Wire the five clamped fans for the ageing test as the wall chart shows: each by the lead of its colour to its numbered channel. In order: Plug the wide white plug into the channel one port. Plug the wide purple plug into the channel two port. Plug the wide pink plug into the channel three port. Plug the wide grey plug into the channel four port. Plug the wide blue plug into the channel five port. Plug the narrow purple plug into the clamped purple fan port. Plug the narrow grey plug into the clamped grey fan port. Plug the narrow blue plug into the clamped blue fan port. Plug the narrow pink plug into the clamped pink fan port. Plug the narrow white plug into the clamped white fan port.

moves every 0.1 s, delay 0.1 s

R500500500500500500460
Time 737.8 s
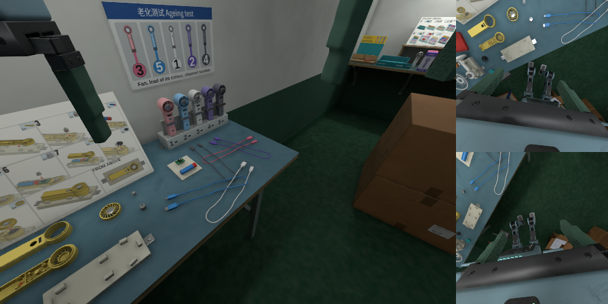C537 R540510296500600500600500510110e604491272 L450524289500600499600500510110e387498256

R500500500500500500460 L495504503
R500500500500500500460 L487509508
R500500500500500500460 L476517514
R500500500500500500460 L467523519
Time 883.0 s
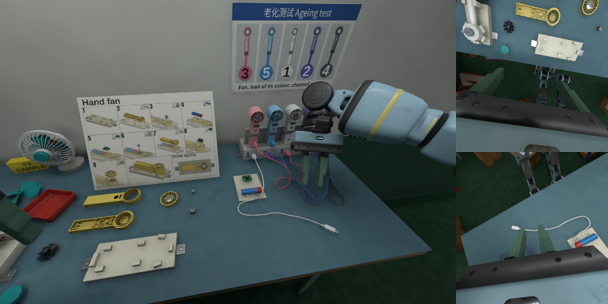C537 R554580321495578438400501510025e604537293 L420554277500600499600500510110e361524232

R514501486500472500500e495472498
R514501486500472500500e497473496
R514502486500471499500e498482497
R513503487500471500500e502492497
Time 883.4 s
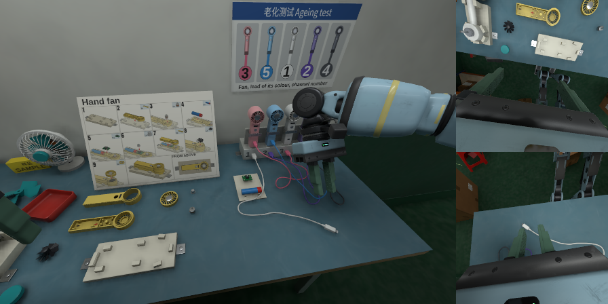C537 R560580315521578441405501468025e602526292 L420554277500600499600500510110e361524232

R513506488500472500500e502492497
R512513491500473500500e501491497
R510520493500473500500e499498500
R507527496500477500500e498507503
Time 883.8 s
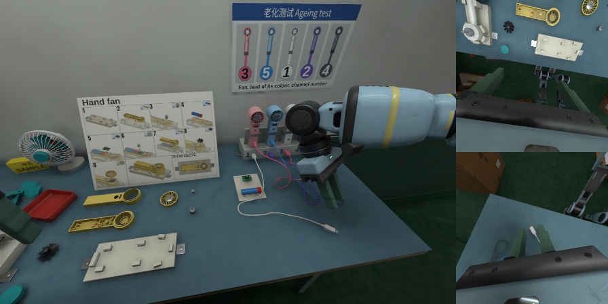C537 R566585310543578454426501432025e602522291 L420555277500600499600500510110e361524232

R504531499500482500500e498511504
R502528501500487500500e496512505
R501521501500491500500e496509504
R500511500
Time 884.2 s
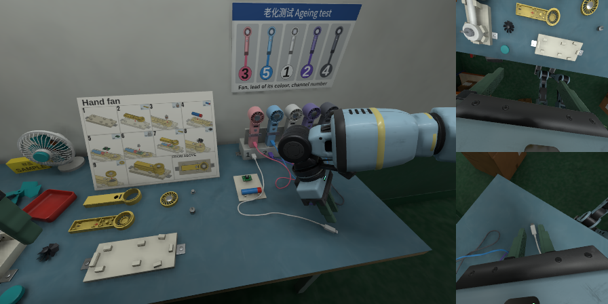C537 R568597310553578466446501416025e601526292 L420555277500600499600500510110e361524232

R500504500
hold
hold
R504507499500499500500
R507514498
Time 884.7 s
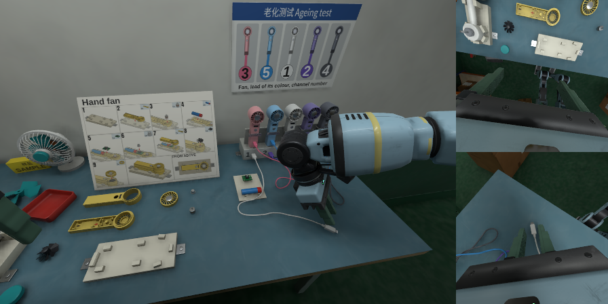C537 R568598310554578467447501415025e601527293 L420554277500600499600500510110e361524232

R507519497
R505520498
R503517499
R501512500
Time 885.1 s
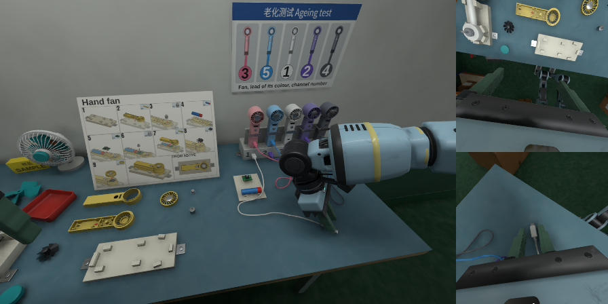C537 R570606309554578468448501414025e602531293 L420554277500600499600500510110e361524232

R500507500
hold
hold
R500501500500500500475
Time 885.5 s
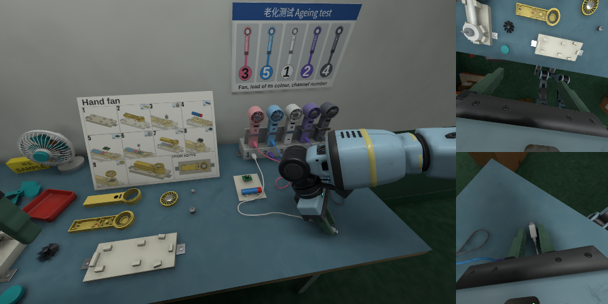C537 R571609309554578468448501414025e602533293 L420554277500600499600500510110e361524232

hold
hold
hold
R501495500501501501500
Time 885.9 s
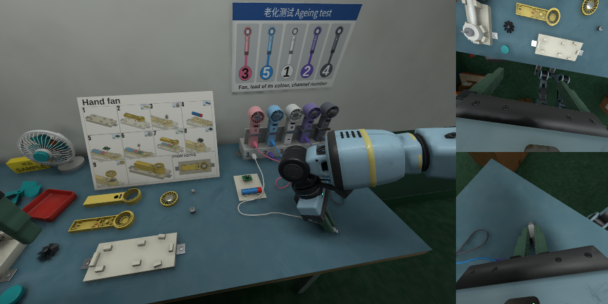C537 R570609309554577468448501414011e602533293 L420554277500600499600500510110e361524232

R502484499501503501500e504489496
R503471495500509500500e509482492
R506463490500518500500
R509461487500525500500
